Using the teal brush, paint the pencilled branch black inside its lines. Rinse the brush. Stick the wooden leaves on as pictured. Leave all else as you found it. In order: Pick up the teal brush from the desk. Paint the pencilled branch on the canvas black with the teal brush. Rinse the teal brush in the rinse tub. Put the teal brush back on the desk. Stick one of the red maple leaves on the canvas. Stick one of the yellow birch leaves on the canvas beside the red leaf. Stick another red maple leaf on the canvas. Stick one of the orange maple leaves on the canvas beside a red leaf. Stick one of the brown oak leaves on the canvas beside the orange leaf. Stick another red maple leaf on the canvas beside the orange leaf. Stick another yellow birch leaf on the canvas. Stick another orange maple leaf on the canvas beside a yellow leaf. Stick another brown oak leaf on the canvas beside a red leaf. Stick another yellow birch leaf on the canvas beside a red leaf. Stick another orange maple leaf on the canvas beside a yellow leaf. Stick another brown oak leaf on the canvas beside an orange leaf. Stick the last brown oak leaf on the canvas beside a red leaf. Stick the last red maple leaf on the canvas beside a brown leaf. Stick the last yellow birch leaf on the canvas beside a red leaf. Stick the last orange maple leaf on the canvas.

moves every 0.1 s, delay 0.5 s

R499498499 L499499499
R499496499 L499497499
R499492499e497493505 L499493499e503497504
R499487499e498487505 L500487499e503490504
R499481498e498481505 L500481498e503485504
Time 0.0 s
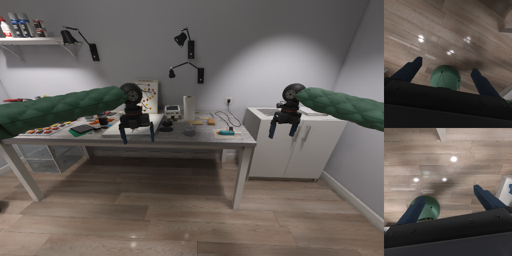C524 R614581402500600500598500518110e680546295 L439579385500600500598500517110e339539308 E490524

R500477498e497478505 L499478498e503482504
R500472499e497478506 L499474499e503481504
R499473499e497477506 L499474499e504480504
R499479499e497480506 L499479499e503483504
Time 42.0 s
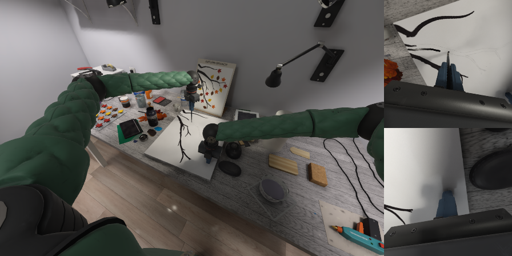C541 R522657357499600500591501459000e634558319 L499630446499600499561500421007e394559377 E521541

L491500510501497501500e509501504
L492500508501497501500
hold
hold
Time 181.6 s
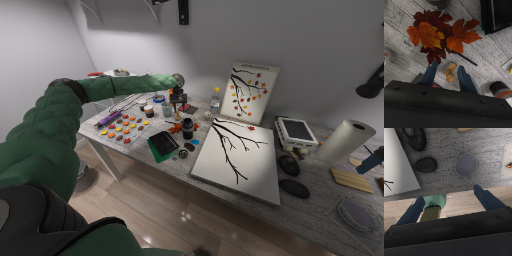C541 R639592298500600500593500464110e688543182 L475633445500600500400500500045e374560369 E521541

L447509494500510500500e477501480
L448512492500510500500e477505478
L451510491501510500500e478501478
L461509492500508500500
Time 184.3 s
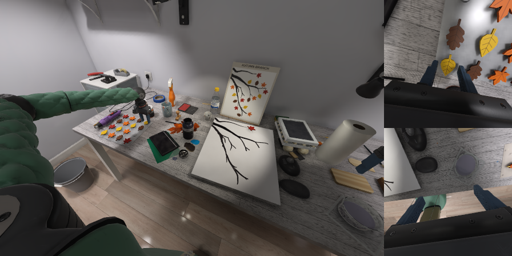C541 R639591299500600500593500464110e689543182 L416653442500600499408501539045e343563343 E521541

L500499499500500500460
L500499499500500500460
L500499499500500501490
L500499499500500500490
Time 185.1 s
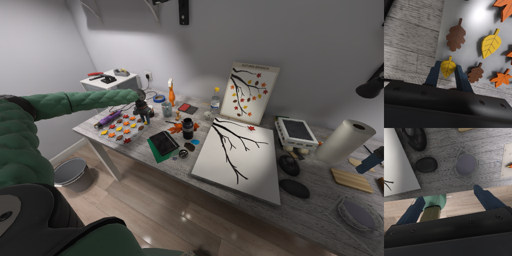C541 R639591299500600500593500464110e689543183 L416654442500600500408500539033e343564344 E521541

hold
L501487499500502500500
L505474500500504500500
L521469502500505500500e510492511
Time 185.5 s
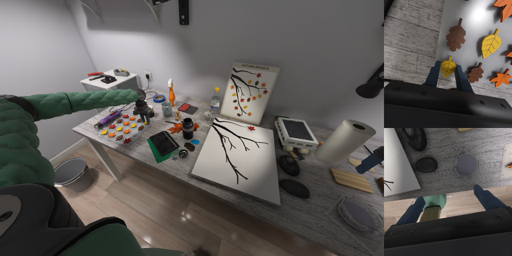C541 R639591299500600500593500464110e689543182 L416654442500600500408500539033e344564344 E521541

L538470504500504500500e521494523
L549472506500503500500e527496528
L549476505500502500500
L551477504500503500500
L551481502500503500500
L551483500500503500500e532497526
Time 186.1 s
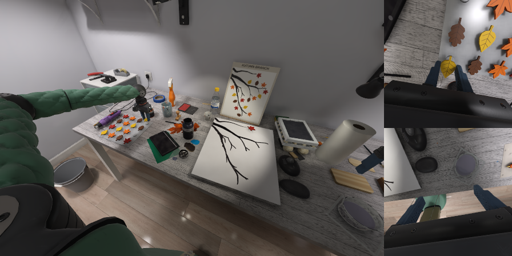C541 R639592299500600500593500464110e689543182 L420647442500600500410500543033e344562345 E521541

L553486497500503500500e534497526
L554489496501503500500e535499525
L555492494500504500500e536501524
L554494493500504499500e537502523
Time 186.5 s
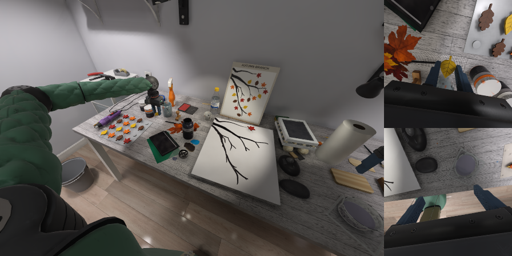C541 R639591299500600500593500464110e689543182 L442636445500600500412500547033e354560355 E521541

L553495491500504499500e538504522
L554496490500504500500e541502522
L552499490500504500500e542503521
L553498490500504499500e544504520
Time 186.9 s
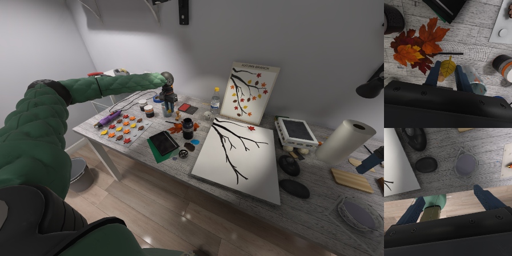C541 R639592298500600500593500464110e689543182 L465630444500600500414500551033e367559365 E521541

L553498489500504499500e544504518
L553499488501504500500
L552501488501504500500
L552502488500504500500
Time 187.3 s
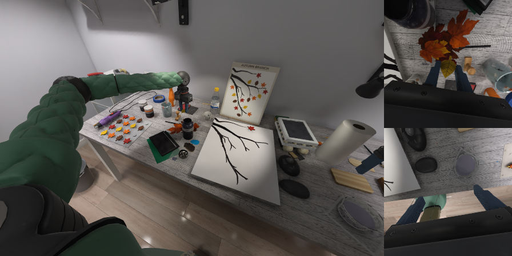C541 R639592298500600500593500464110e688543182 L486628441500600500417500556033e382559373 E521541

L551504487500504499500e547506512
L551506485500505499500e547504510
L549507483500504500500e547506508
L549510481500504500500e548511506
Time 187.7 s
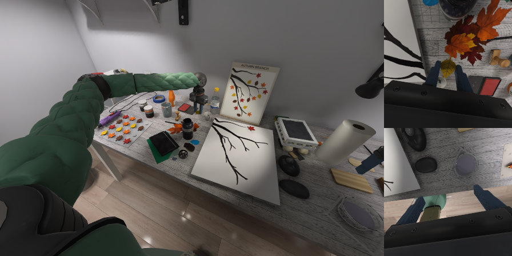C541 R639592298500600500593500464110e688543182 L513629436500600500421500562033e399560381 E521541

L548512481500504500500e548513504
L547514479500505500500e547512502
L546516478501505499500e547512501
L545517477501504499500
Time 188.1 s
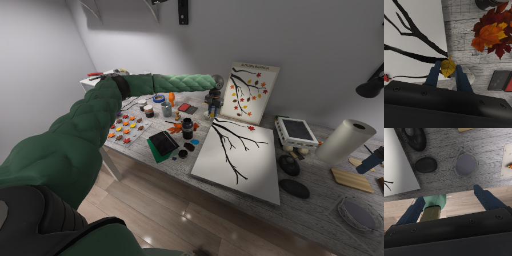C541 R639591298500600500593500464110e688543182 L536630430500600500426500567033e418561385 E521541

L542518478500503500500
L533514482500503500500
L523510486
L510504492500501499500
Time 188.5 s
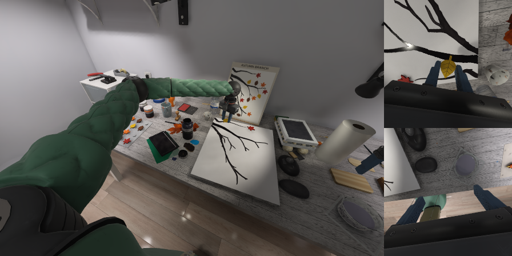C541 R638592298500600500593500464110e688543182 L557637422499600499430500572033e436565387 E521541

hold
L498498500
hold
hold
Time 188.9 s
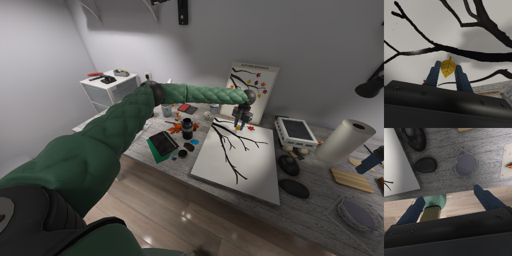C541 R638592298500600500593500464110e687543182 L575645413499600500434500575033e453570387 E521541

hold
L498499500
hold
hold
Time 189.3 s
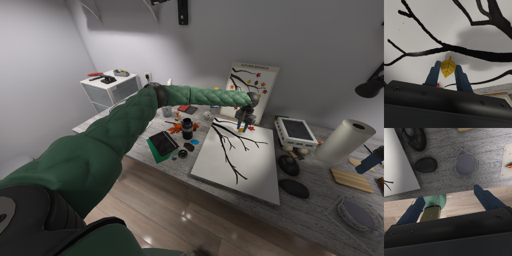C541 R638592298500600500593500464110e688543182 L578646411500600500435500576033e455571386 E521541

L498498500
hold
hold
L500505500
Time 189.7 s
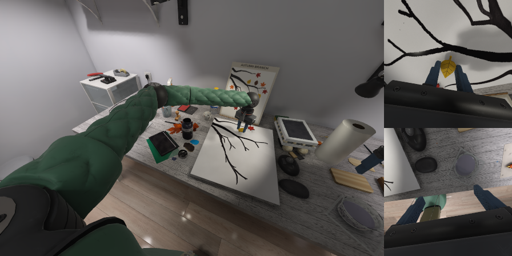C541 R638592298500600500593500464110e687543182 L578646411500600500435500576033e455571386 E521541

L500511500500499500500e510507498
L499512500500498500500e509507498
L499508500
L499507499
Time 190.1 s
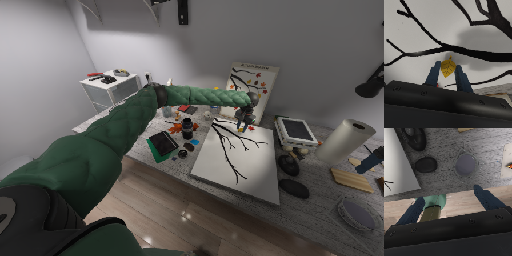C541 R638592298500600500593500464110e687543182 L578646411500600500435500576033e455571386 E521541

L499505499
L499503499
hold
hold
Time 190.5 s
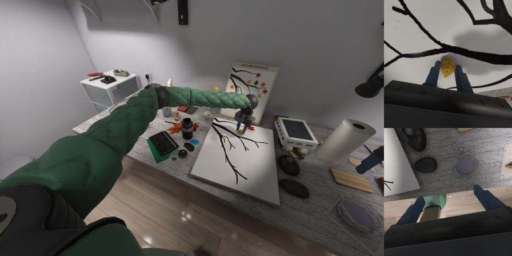C541 R638592298500600500593500464110e687543182 L578650411500600500434500575033e456572386 E521541

L499500499
L499500499500500500510
hold
hold
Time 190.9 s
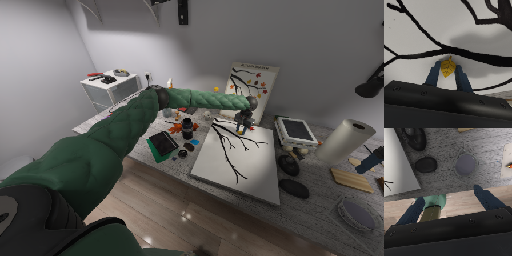C541 R638592298500600500593500464110e688543182 L579653411500600500434500575033e456574386 E521541

L499499499
L499497499
L498492499
L497486499500499500507
L492477499500497500500
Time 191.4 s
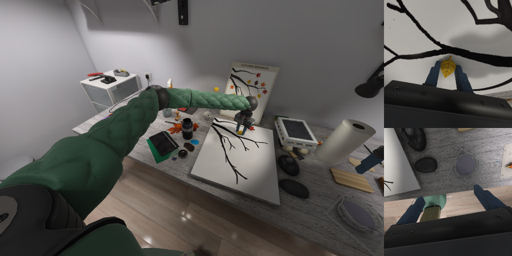C541 R638592298500600500593500464110e688543183 L578653411500600500433500575040e456574386 E521541

L483470500500494500500
L469468501500495499500e474486503
L458470500500497499500e465484503
L451470501500498500500
